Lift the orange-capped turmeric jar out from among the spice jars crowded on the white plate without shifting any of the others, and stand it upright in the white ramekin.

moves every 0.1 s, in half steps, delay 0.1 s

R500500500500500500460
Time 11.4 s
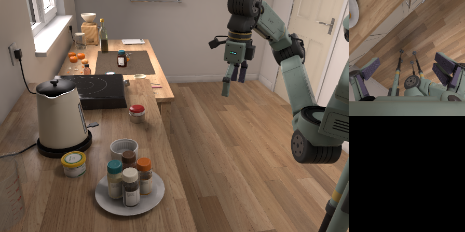C528 R546582452500600501544499590120e604565506

R492502493503498505460
R479504481506494514460e486498498
R466508467511492524460e474500496
R455512457514488529460e463500493
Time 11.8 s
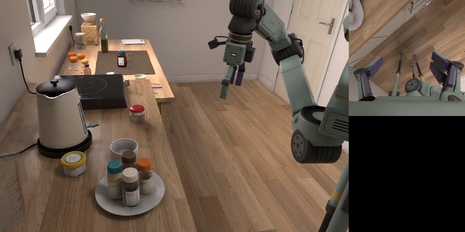C528 R541583448487599507541499591097e601564505

R444514449513486531465e453500490
R435514440512484535500e445500487
R430518435511482533500e436502482
R426522429508480528500e429504478
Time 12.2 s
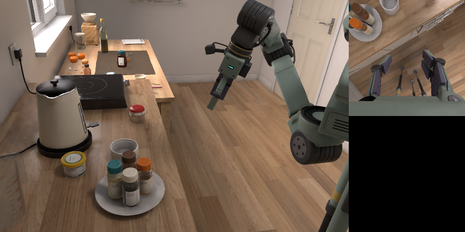C528 R529586436466593512531499595066e590564502

R419524425504480522500e418510473
R417524422501480517500e394530469
R419528425499480510500e379550465
R421532425499478504500e400540459
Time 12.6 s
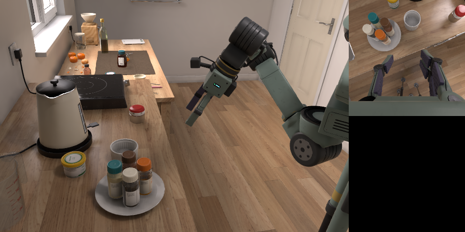C528 R512591420454588508517499599066e569569495

R420538427499478502500e424526456
R422538434499480502500e425538458
R432542448497482501500e428552467
R446544465497486501500e451544481
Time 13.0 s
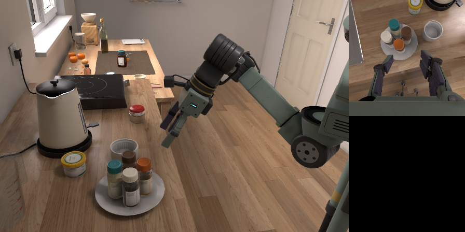C528 R496600406453588501502500600066e552577486

R466532481499490502500e477526493
hold
R498504499
hold
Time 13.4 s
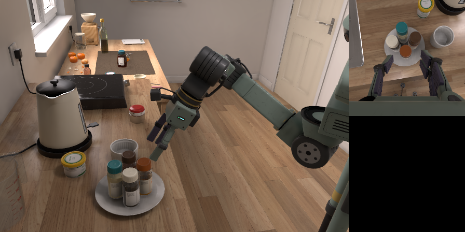C528 R492604404452588499498500600066e549580484

hold
R494514498
R487536494
R481550492
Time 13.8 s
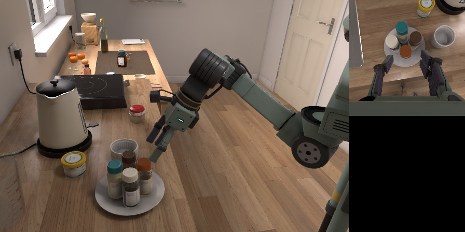C528 R491607403452588499498500600066e548582485

R478548495
R482536499
R487526500
R491516501
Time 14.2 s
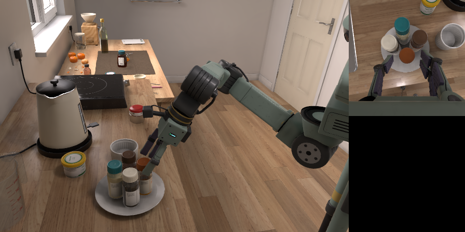C528 R486616402452588499498500600066e546585485

hold
R500500500
hold
R500500500498500499460
R500500500498500499460
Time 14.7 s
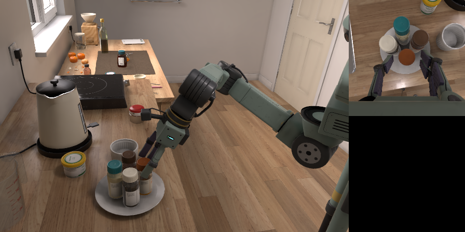C528 R486616402452588499498500600066e546586485

R500500500500500500460
R500500500500500500460
R500500500500500500460
R500500500500500500460
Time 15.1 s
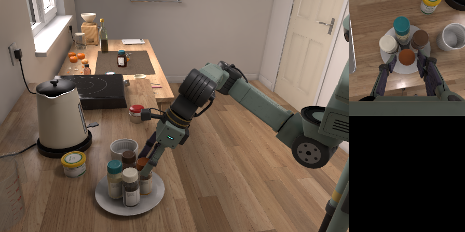C528 R486616402453588498498501600042e546586485

R500500500500500500462
hold
hold
R500492500
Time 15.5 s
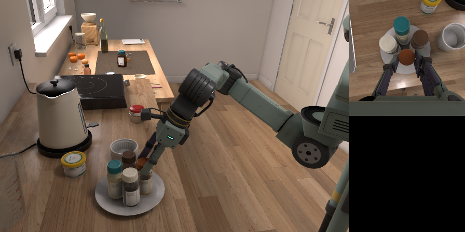C528 R486616402453588498498501600038e546586485

R502478501
R504454501
R504432501e504474487
R506414500e506466481
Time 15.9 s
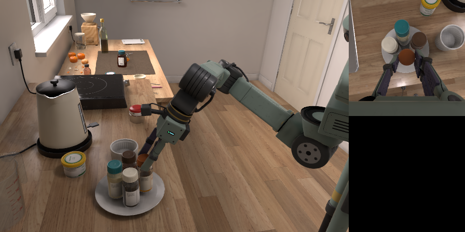C528 R487608403453588498498501600038e547583483

R506402502e509458478
R497404516502502501500e514460483
R484414539
R467442565499504502500
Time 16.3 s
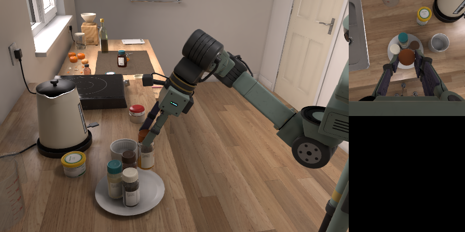C528 R486588406453588499498500600038e550574480

R457474585499506502500
R450494593
R447500597500504500500
R448510595500504500500
